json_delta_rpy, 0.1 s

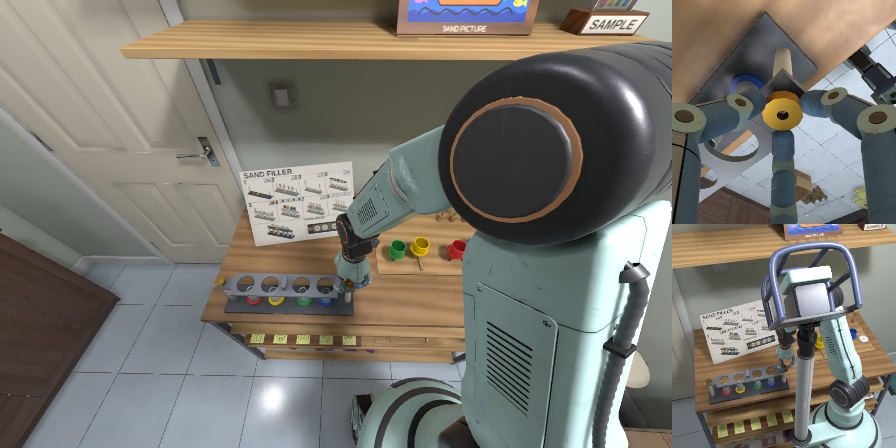R 339 170 152, -3 3 -100, -97 -24 2, 28, tips 0 -23 147, 19 11 147, -18 10 147. Base. Head 0 50. Camera 45 210 768, 64 0 -76, 0 -100 0

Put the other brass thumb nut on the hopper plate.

{"arm": {"grip": 0.28, "middle": {"middle_x": -0.8, "middle_y": 1.4, "middle_z": 0.6}}}
